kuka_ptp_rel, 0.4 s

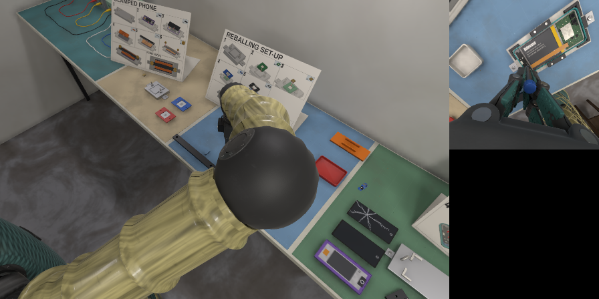R joints 139 37 22 105 -55 -55 -79, 730 -325 97, 0 0 -100, -93 -38 0, 8. Torso joints 546. Base. Camera 218 -550 856, 52 26 -81, 44 -90 -1

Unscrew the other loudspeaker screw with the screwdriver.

PTP_REL {A1 -0.22, A2 1.17, A3 1.11, A4 0.37, A5 -1.44, A6 -1.09, A7 -7.82}
GRIP(5.6)
